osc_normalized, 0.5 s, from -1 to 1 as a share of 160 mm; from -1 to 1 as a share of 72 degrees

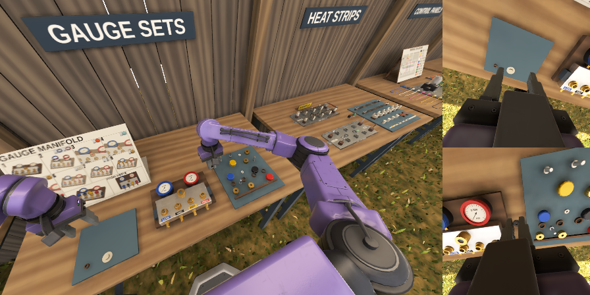R 519 -155 101, 0 0 -100, 6 -100 0, 13. L 427 305 143, 0 0 -100, 19 -98 0, 50. Base. Camera 124 -32 644, 64 -28 -72, -40 -92 0

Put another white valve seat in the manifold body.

[-0.345, 0.638, 0.002, 0.000, 0.000, 0.000, 0.81, 0.000, 0.000, 0.000, 0.000, 0.000, 0.000, -0.06, 0.000, 0.000, 0.000]
